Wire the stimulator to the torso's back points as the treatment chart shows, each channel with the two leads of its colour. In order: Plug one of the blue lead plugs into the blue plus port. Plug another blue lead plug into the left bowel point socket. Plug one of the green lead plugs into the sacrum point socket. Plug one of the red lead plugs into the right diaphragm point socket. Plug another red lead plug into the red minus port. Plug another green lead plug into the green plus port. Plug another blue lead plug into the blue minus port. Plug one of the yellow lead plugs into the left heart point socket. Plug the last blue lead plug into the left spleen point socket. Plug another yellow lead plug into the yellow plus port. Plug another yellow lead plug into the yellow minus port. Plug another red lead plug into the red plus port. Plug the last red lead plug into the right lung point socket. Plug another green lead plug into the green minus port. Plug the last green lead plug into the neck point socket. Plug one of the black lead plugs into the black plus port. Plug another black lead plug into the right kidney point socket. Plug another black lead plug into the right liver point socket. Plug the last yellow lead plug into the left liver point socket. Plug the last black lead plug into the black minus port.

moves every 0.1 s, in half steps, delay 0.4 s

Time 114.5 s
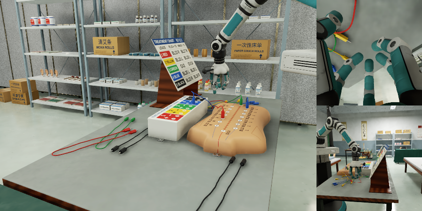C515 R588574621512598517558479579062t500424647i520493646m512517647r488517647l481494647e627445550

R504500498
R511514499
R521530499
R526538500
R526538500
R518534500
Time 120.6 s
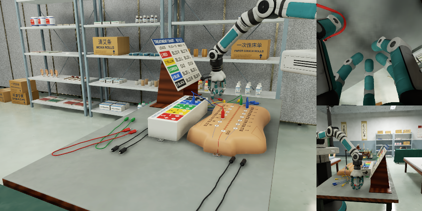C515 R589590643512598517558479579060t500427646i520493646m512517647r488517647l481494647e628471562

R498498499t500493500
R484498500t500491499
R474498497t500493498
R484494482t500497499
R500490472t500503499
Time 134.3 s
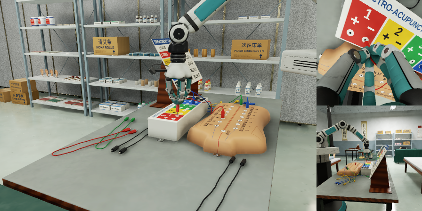C515 R516562489500600500579500561001t500494648i511497647m505507648r494508648l493498647e600440489

R500502490
R500502490
R501510493
R501518496
R501520498
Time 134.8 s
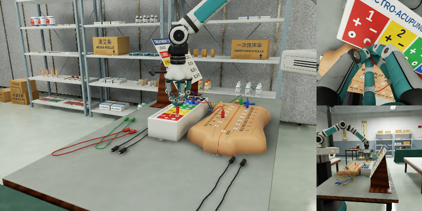C515 R515563487500600500579500561001t500494648i511497647m505507648r494508648l493498647e599442488

R503522500i489503494r507490493
Rt500511494i488503493m492489493r507489493l510503494
R506512499t500511493i486504492m491488492r508488492l511503493
Rt500512493i485504492m490487491r509487491l513504492
Rt500513492i484505491m489486490r509486490l514504491
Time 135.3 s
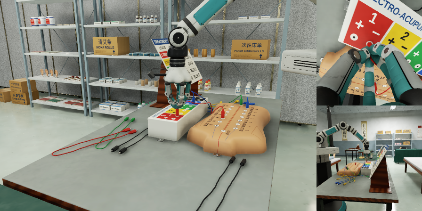C515 R515566487500600500579500561001t500494648i511497647m506507648r495508648l493498647e598444488

Rt500514492i483505490m489485489r510486490l515504491
Rt500511493i486504491m491488490r508488491l512503492
R504510501t500500496i496501495m497497495r502497495l501500496
R504508501t500489499i506498498m504507498r495506498l490497499
R503504500t500489499i509497500m506510500r493509500l487496501
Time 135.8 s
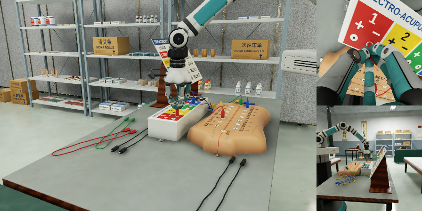C515 R515566487499600500579500561001t500494648i511497647m506507648r495508647l493498647e598444488

R503482500t500488500m507511501r492510501l487496502
R504452501m505506501r495507501l493497501
R513432519500504500500m502502500r498502500
R526424544500506500500
R540440574500510500500
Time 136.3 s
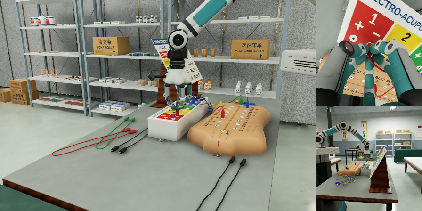C515 R515564487500600500579500561023t500481646i519494647m511516646r488516646l481494646e599443488

R551468596500514500500
R557490608500514500500
R558498612500514500500
R558498612501514498500
R560498610501514498500
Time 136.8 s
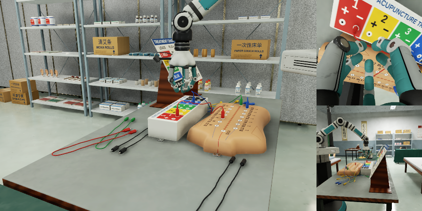C515 R523550502499600500584500555026t500479646i520494647m512517646r487517646l480493646e608430495

R558498609500514500500
R558498609500516500500
R558498609501516498500
R560498610501514498500
R560498610501514498500
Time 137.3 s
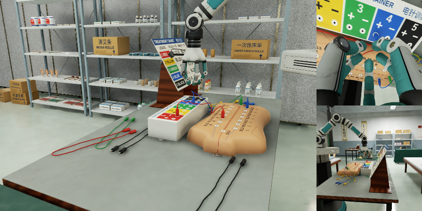C515 R538550532499600499590501543026t500479646i520494647m512517646r487517646l480493646e616425508

R559498608503514500500
R556508605503514497500
R553524603502514494500
R542556581502514491500
R528590551505516491500
